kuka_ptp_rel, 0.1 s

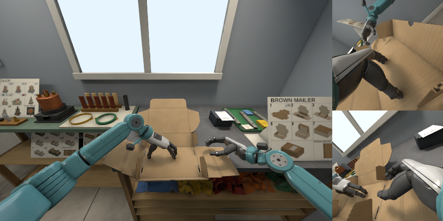R joints 33 50 -21 100 100 -38 34, 577 -203 867, 3 95 -30, 99 -6 -9, 50, tips 15 14 124, 21 79 126, 4 79 125. L joints 75 17 -54 76 82 -76 -44, 572 20 815, 1 -3 -100, -2 100 -3, 96, tips 15 13 122, 21 -106 124, 4 -107 125. Torso joints 180. Base. Head 0 29. Camera 214 0 1259, 88 0 -48, 0 -100 0

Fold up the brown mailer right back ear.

R: PTP_REL {A1 2.86, A2 -2.82, A3 0.42, A4 -4.66, A5 3.81, A6 -3.68, A7 -1.63}
R: GRIP(63.9)
R: SET_thumb({thumb_x 0.0, thumb_y -5.0, thumb_z 0.0})
R: SET_index({index_x 0.0, index_y 5.0, index_z 0.0})
R: SET_middle({middle_x 0.0, middle_y 5.0, middle_z 0.0})
L: PTP_REL {A1 -0.01, A2 0.05, A3 -0.01, A4 0.18, A5 -0.03, A6 0.00, A7 0.12}
L: GRIP(88.7)
